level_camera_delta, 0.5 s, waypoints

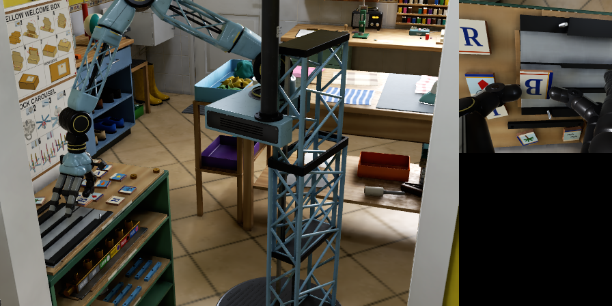R -512 919 1739, -3 100 -7, -34 -8 -94, 41, tips 0 -33 158, 30 113 166, 0 31 160, -30 113 166. Base. Camera 978, 0 40 92, 100 1 0

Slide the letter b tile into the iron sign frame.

R498526499503501508485t500501499i500502499m500497499r500502499 B500500500
